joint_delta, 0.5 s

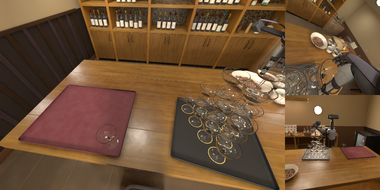R joints 152 47 42 73 -92 -93 69, 518 -397 1286, 0 -2 -100, 47 -88 2, 81, tips 8 -9 103, 18 86 103, 3 89 102, -11 86 102. Torso joints 826. Base. Camera 130 8 1500, 68 9 -72, 13 -99 0

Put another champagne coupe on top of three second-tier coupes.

R507531477582484519558488t500513503i499495501m500496501r501496501 B500500500
